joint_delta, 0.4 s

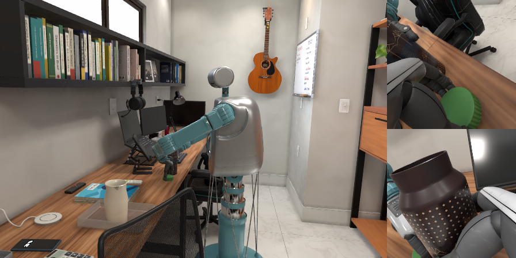R joints 32 59 -59 102 135 -22 -18, 415 -137 850, -23 85 -47, 97 26 0, 76, tips 16 6 124, 21 106 124, 4 89 125. L joints 68 18 -93 83 89 -45 -44, 410 -31 770, 0 0 -100, 17 99 0, 58, tips 15 -9 125, 22 -82 125, 4 -82 125. Torso joints 298. Camera -15 1672 1344, 16 -98 -15, -99 -16 2

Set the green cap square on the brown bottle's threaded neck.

R500500500500500500500477t502537494i499476505m500486498 L500500500500500500500486t501484498i499512498m500505499
